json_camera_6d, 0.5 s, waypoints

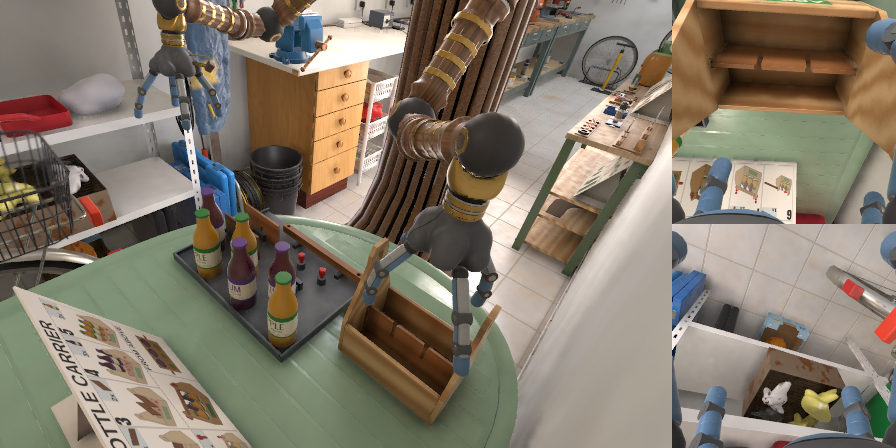R -457 -329 1089, -12 84 53, -88 15 -44, 195, tips 0 -110 179, 109 0 179, 0 109 179, -109 0 179. L 155 126 639, -15 81 57, 98 6 18, 177, tips 0 97 179, 145 0 159, 0 -99 179, -146 0 157. Base. Camera 1384, 10 -79 -60
{"right": {"position": [-0.457, -0.329, 1.089], "rotation": [0.451, 0.521, -0.724, -0.884, 0.148, -0.444], "gripper": 0.195, "thumb": [0.000, -0.110, 0.179], "index": [0.109, 0.000, 0.179], "middle": [0.000, 0.109, 0.179], "ring": [-0.109, 0.000, 0.179]}, "left": {"position": [0.155, 0.126, 0.639], "rotation": [-0.107, -0.586, 0.803, 0.983, 0.060, 0.175], "gripper": 0.177, "thumb": [0.000, 0.097, 0.179], "index": [0.145, 0.000, 0.159], "middle": [0.000, -0.099, 0.179], "ring": [-0.146, 0.000, 0.157]}, "base": [0.000, 0.000, 0.000]}

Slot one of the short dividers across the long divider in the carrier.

{"right": {"position": [-0.458, -0.329, 1.090], "rotation": [0.451, 0.520, -0.725, -0.884, 0.147, -0.444], "gripper": 0.195, "thumb": [0.000, -0.110, 0.179], "index": [0.109, 0.000, 0.179], "middle": [0.000, 0.109, 0.179], "ring": [-0.109, 0.000, 0.179]}, "left": {"position": [0.064, 0.056, 0.679], "rotation": [-0.256, -0.584, 0.770, 0.951, -0.009, 0.309], "gripper": 0.144, "thumb": [0.000, 0.085, 0.179], "index": [0.146, 0.000, 0.158], "middle": [0.000, -0.077, 0.179], "ring": [-0.146, 0.000, 0.158]}, "base": [0.000, 0.000, 0.000]}
